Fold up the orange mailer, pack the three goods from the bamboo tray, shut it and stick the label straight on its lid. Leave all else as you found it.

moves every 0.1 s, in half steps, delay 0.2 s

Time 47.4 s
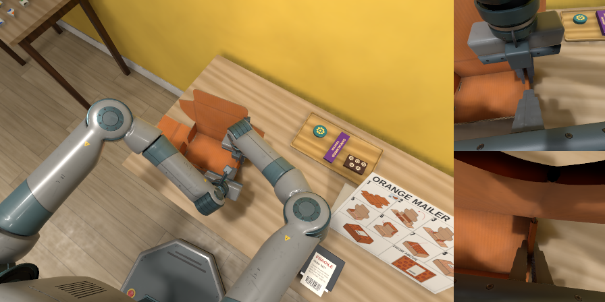C569 R503753338500600500591500458009e539655267 L497738323526578557591500458000e420640326

hold
R498494496500498500507
hold
hold
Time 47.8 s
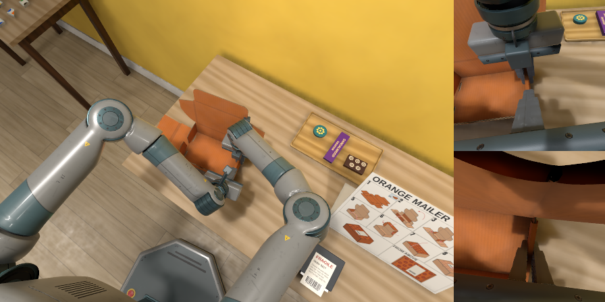C569 R503753338500600500591500458009e539655267 L497738323527578557591500458000e420641326

hold
hold
R498494496500500500509
hold
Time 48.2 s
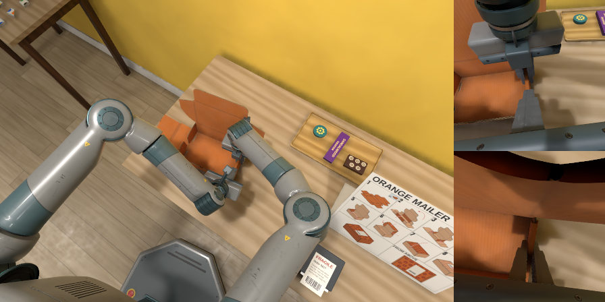C569 R503753338500600500591500458009e539655267 L497738323526578557591500458000e420641326

L494530501
hold
hold
hold
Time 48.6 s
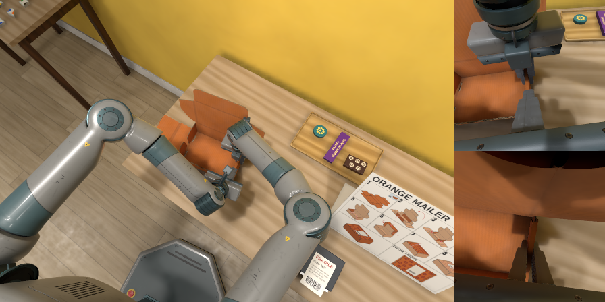C569 R503752338500600501591500458010e539655267 L497738323526578557591500458000e420641326

hold
hold
hold
hold
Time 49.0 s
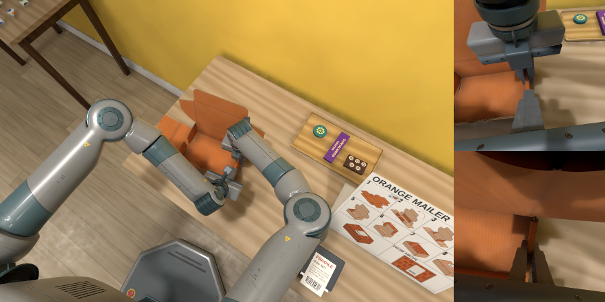C569 R503752338500600501591500458010e539655267 L497738323526578557591500458000e420641326

hold
hold
R500496500
hold
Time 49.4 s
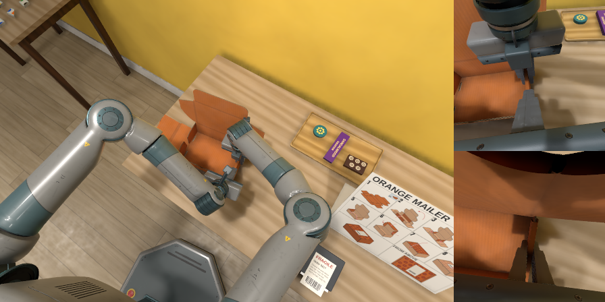C569 R503752338500600500591500458010e539655267 L497738323526578557591500458000e420641326

hold
hold
hold
hold
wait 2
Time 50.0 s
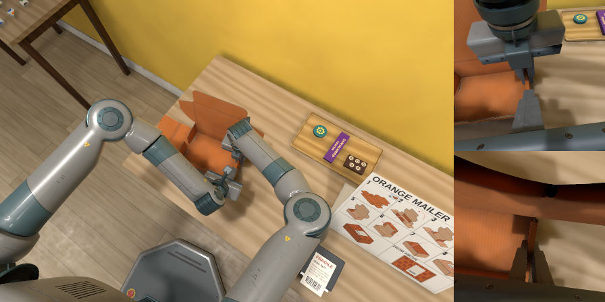C569 R503752338500600500591500458010e539655267 L497738323526578557591500458000e420641326

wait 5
L492530502492500493500
L490530502487500482500
L486530504481500473500
L486530504480500472500e427536543
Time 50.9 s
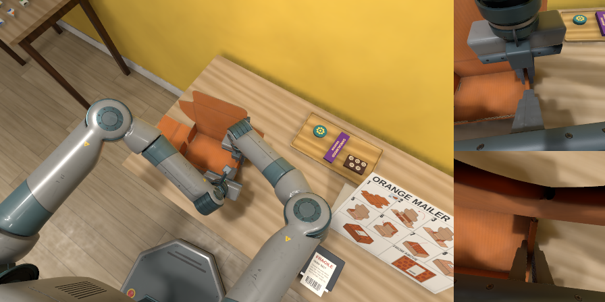C569 R503752338500600501591500458010e539655267 L497738323530577556591495458000e418642327

L486530504484500481500
hold
hold
hold
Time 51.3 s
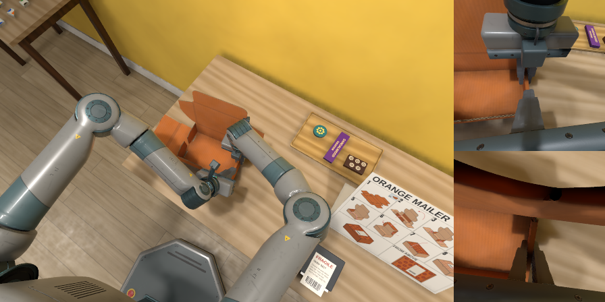C569 R503752338501600500591500458010e539655267 L496738323542576550588479459000e409645332

hold
R502498499500500500490 L491504504505500526500
L484478508512500545500
L447458518497502550500
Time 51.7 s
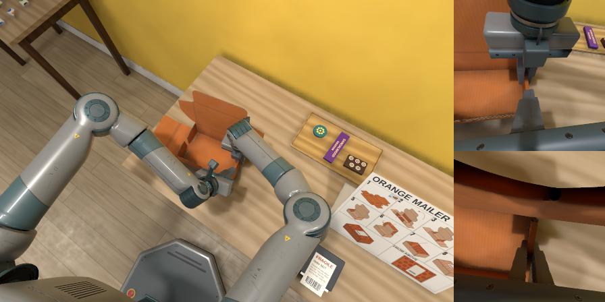C569 R503752338501600500591500458009e539655267 L496738324538577551589483458000e409644332

L409446527475504540500e437414525
L382456530447506529500e366436558
L371478535432506520500e332464565
R493498499 L372492546436506510500e317494561
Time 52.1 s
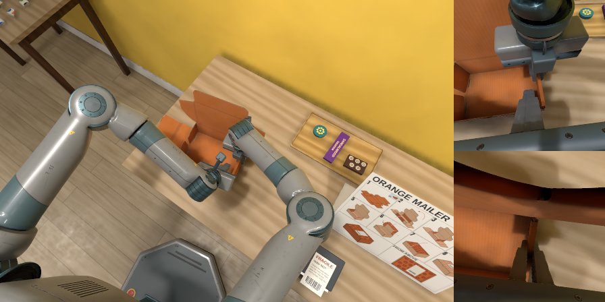C569 R504752338500600501591500458009e539654266 L485732328521588543590499457000e405631334

L373500559447506500510e313512549
L372500570464504493506
L366500577473502488505
L363502581479502488500
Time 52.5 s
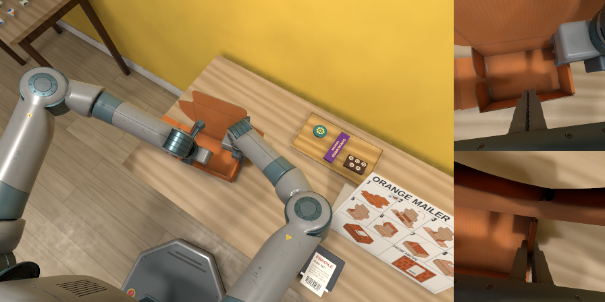C569 R503752338500600500591500458009e540654266 L462731338520597510589486456003e375631342

L362502584481502487500e327532499
L362504584481502487500e340534488
L365502585481502487504e354532480
L364502583481502487500e367538474
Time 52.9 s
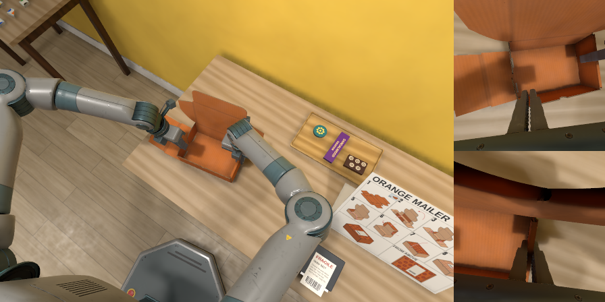C569 R503752338500600500591500458009e539654266 L443732350527596500587476457005e346636343

L365502585483502486500e380540470
L365500585483502488500e398544470
L366506582483502486505e416546471
L379524582481502482500e440554475
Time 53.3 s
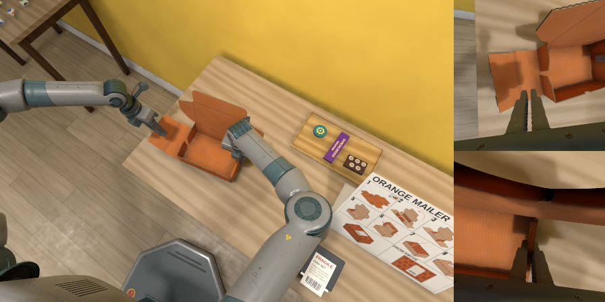C569 R503752338500600500591500458009e539654266 L421732364534594490585465460008e324642338

L397552578480502476505
L433588571482502471500
L473612556483502464505
L539598526483500459500
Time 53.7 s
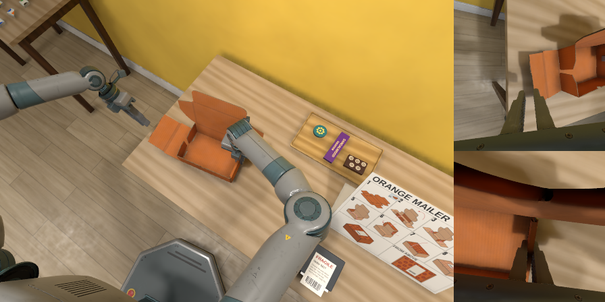C569 R503752338500600500591500458009e539654266 L403739378545587479579450464018e316652335

L590564498483500459500e574602508
L590530485488500470500
L558508486
L523500494
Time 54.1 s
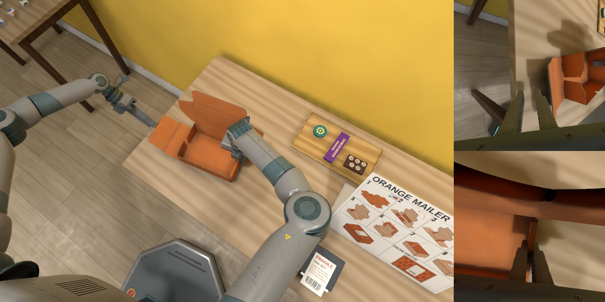C569 R503752338500600500591500458009e540654266 L412752381562573470566431469023e325669336

hold
hold
hold
hold
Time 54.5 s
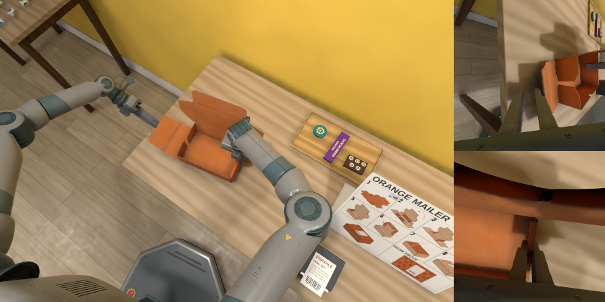C569 R503752338500600500591500458009e539654266 L414752380564571470564429470023e326670336

hold
R504498494 L502496495
R506498493
hold
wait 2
